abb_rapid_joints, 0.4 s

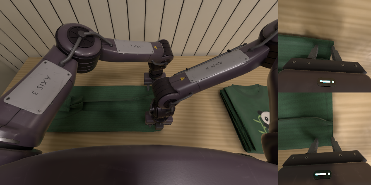R joints 99 23 -121 128 -63 -10 10, 294 -83 24, 0 0 -100, 1 -100 0, 43. L joints 94 -12 -120 59 -65 19 -15, 509 -83 23, -1 0 -100, 0 -100 0, 43. Torso joints 706. Base. Head 0 58. Camera 125 -2 602, 53 0 -85, 0 -100 0
T_ROB_R: MoveAbsJ [98.9,23.4,-121.3,128.4,-62.9,-10.4,10.0], vmax, fine, tool0;
T_ROB_R: g_MoveTo 43.4;
T_ROB_L: MoveAbsJ [93.9,-12.3,-120.2,59.4,-64.6,18.6,-15.0], vmax, fine, tool0;
T_ROB_L: g_MoveTo 43.4;
Set_torso [705.5];
Set_base [0.0,0.0,0.0];
Set_head [-0.1,58.0];

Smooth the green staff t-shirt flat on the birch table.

T_ROB_R: MoveAbsJ [98.4,23.1,-121.9,127.9,-62.2,-11.0,9.6], vmax, fine, tool0;
T_ROB_R: g_MoveTo 41.4;
T_ROB_L: MoveAbsJ [93.3,-12.1,-120.3,59.5,-64.0,17.9,-14.9], vmax, fine, tool0;
T_ROB_L: g_MoveTo 41.5;
Set_base [-0.1,0.0,0.0];
Set_head [-0.3,57.9];
